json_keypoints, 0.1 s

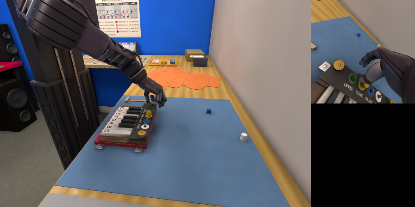R 420 -38 71, 1 1 -100, 96 26 1, 25, tips 11 21 104, 20 58 105, 6 59 105, -8 34 55, -18 32 50. Base. Camera 657 -571 374, -36 81 -46, 92 39 -2
{"arm": {"points": [419.6, -38.7, 190.9, 398.6, -43.9, 70.7, 442.3, -31.9, 71.1], "thumb": [11.4, 20.7, 103.6], "index": [20.0, 58.2, 105.4], "middle": [5.7, 59.0, 105.2], "ring": [-7.9, 34.0, 55.4], "little": [-17.8, 32.5, 49.8]}, "base": [0.0, 0.0, 0.000]}

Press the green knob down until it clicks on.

{"arm": {"points": [418.0, -39.6, 174.7, 396.6, -45.7, 54.6, 440.7, -34.1, 54.8], "thumb": [12.4, 20.5, 104.3], "index": [20.0, 58.8, 105.4], "middle": [5.7, 59.4, 105.2], "ring": [-8.0, 33.9, 54.9], "little": [-17.6, 32.5, 49.3]}}
